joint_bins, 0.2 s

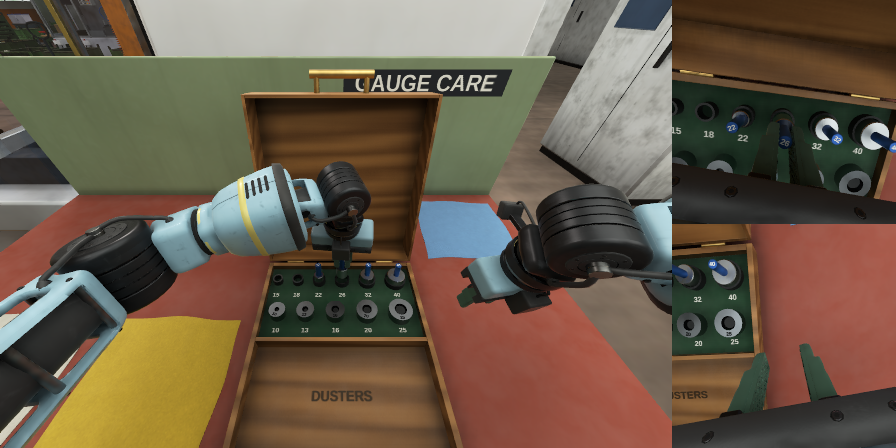R joints 123 61 -98 135 -99 81 -115, 406 -234 151, 26 4 -96, 17 -99 1, 34. L joints 100 9 -79 84 -112 94 -113, 530 -13 97, 17 -2 -99, -9 -100 0, 12. Torso joints 446. Base. Head 0 41. Camera 175 0 518, 75 0 -66, 0 -100 0

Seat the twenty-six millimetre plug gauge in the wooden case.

128 128 128 128 128 128 128 79 127 128 128 128 128 127 128 0 128 128 128 128 128 128
